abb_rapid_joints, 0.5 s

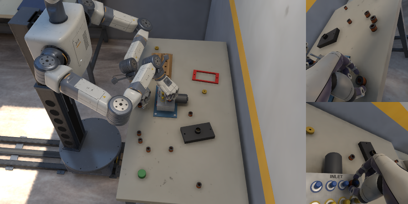R joints 76 20 -89 99 39 -97 103, 566 -41 81, 1 0 -100, 91 -42 1, 8, tips 16 29 124, 16 60 126, 7 45 63, -10 43 56, -22 42 51. L joints 60 23 -90 118 29 -72 59, 410 -61 19, 0 0 -100, -76 65 0, 17, tips 15 -25 124, 15 -70 125, 6 -43 75, -10 -40 66, -22 -39 60. Torso joints 721. Base. Camera 628 -946 1144, -11 63 -77, 99 17 0
T_ROB_R: MoveAbsJ [75.6,19.9,-89.1,99.3,39.5,-97.0,102.5], vmax, fine, tool0;
T_ROB_R: g_MoveTo 8.3;
T_ROB_R: Set_thumb [15.5,29.3,124.0];
T_ROB_R: Set_index [15.9,60.3,125.9];
T_ROB_R: Set_middle [6.6,44.9,63.2];
T_ROB_R: Set_ring [-9.8,42.8,55.8];
T_ROB_R: Set_little [-21.9,41.8,50.7];
T_ROB_L: MoveAbsJ [59.7,22.8,-89.9,117.9,28.8,-71.6,58.5], vmax, fine, tool0;
T_ROB_L: g_MoveTo 17.2;
T_ROB_L: Set_thumb [15.1,-24.6,124.4];
T_ROB_L: Set_index [15.5,-70.1,125.2];
T_ROB_L: Set_middle [6.3,-43.4,74.5];
T_ROB_L: Set_ring [-9.9,-40.3,66.4];
T_ROB_L: Set_little [-21.7,-38.9,59.9];
Set_torso [720.9];
Set_base [0.0,0.0,0.0];

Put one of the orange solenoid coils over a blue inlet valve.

T_ROB_R: MoveAbsJ [79.2,22.4,-87.8,102.1,42.7,-94.5,96.1], vmax, fine, tool0;
T_ROB_R: g_MoveTo 16.2;
T_ROB_R: Set_thumb [15.2,24.4,124.1];
T_ROB_R: Set_index [15.9,66.0,125.5];
T_ROB_R: Set_middle [6.6,43.9,64.6];
T_ROB_R: Set_ring [-9.8,42.4,57.7];
T_ROB_R: Set_little [-21.8,41.3,52.2];
T_ROB_L: MoveAbsJ [59.6,22.8,-89.9,117.8,28.8,-71.5,58.5], vmax, fine, tool0;
T_ROB_L: g_MoveTo 6.6;
T_ROB_L: Set_thumb [15.2,-32.5,124.4];
T_ROB_L: Set_index [15.6,-63.0,125.2];
T_ROB_L: Set_middle [6.2,-43.5,74.7];
T_ROB_L: Set_ring [-9.9,-40.3,65.7];
T_ROB_L: Set_little [-21.2,-39.0,59.5];
Set_base [0.1,0.0,0.0];
